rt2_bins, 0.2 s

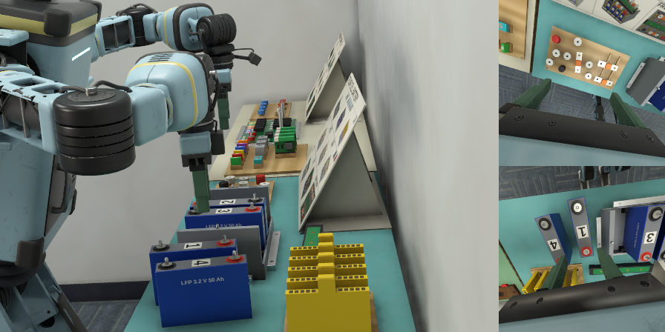R 347 -218 183, 1 1 -100, -1 100 1, 56. L 375 333 204, 0 0 -100, 0 -100 0, 110. Base. Camera 440 -1474 572, -1 97 -26, 100 -1 -9

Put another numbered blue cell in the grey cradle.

0 124 95 121 128 129 133 125 128 128 128 128 128 128 0 128 128 128
